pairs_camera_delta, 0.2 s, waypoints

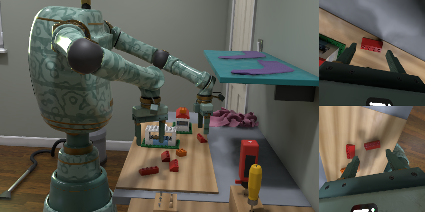R -32 117 1201, -1 97 26, -92 9 -38, 70. L 193 98 1561, -2 96 27, 18 27 -95, 78. Base. Camera 551, 2 -97 -25

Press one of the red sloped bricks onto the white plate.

R: position x=+0 y=+0 z=+0 rotation rx=+0.0 ry=-0.6 rz=+0.0 | L: position x=-2 y=+19 z=+4 rotation rx=-0.2 ry=+0.7 rz=+0.5 | base forward=+0 left=+1 turn_left=+0.0
